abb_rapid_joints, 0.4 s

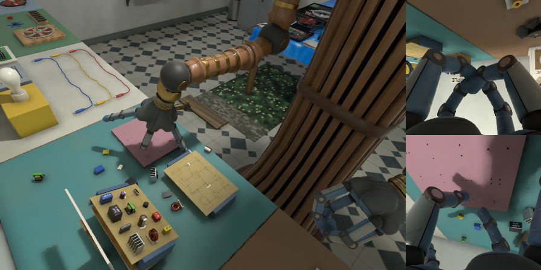R joints -9 0 2 93 -16 -79 -42, 590 -255 56, 29 -24 -93, 65 76 0, 29, tips 0 -24 179, 145 0 159, 0 25 179, -146 0 158. L joints -33 -49 23 121 30 -27 -60, 393 275 134, 72 -26 -64, -18 82 -54, 0, tips 0 -2 136, 9 5 154, -1 -6 154, -5 7 154. Torso joints 614. Base. Camera 765 310 652, -42 -57 -70, -84 54 6
T_ROB_R: MoveAbsJ [-9.1,-0.3,2.3,93.4,-16.2,-79.1,-41.7], vmax, fine, tool0;
T_ROB_R: g_MoveTo 29.5;
T_ROB_R: Set_thumb [0.0,-24.4,179.2];
T_ROB_R: Set_index [144.7,0.0,158.8];
T_ROB_R: Set_middle [0.0,24.6,178.9];
T_ROB_R: Set_ring [-145.8,-0.1,157.7];
T_ROB_L: MoveAbsJ [-32.6,-48.8,22.6,121.5,29.5,-27.0,-60.5], vmax, fine, tool0;
T_ROB_L: g_MoveTo 0.0;
T_ROB_L: Set_thumb [0.0,-2.4,136.3];
T_ROB_L: Set_index [8.5,5.2,153.6];
T_ROB_L: Set_middle [-1.4,-5.6,154.2];
T_ROB_L: Set_ring [-5.3,6.9,154.0];
Set_torso [614.2];
Set_base [0.0,0.0,0.0];

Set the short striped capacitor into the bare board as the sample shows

T_ROB_R: MoveAbsJ [-9.1,-2.8,2.3,95.8,-16.1,-79.2,-41.7], vmax, fine, tool0;
T_ROB_R: g_MoveTo 29.3;
T_ROB_R: Set_thumb [0.0,-23.8,178.7];
T_ROB_R: Set_index [147.1,0.0,157.0];
T_ROB_R: Set_middle [0.0,24.3,179.1];
T_ROB_R: Set_ring [-146.2,-0.1,157.9];
T_ROB_L: Set_thumb [0.0,8.3,161.5];
T_ROB_L: Set_index [8.1,-1.6,28.4];
T_ROB_L: Set_middle [0.8,-9.7,26.6];
T_ROB_L: Set_ring [-10.9,-1.6,24.9];
Set_base [0.0,-0.1,0.0];
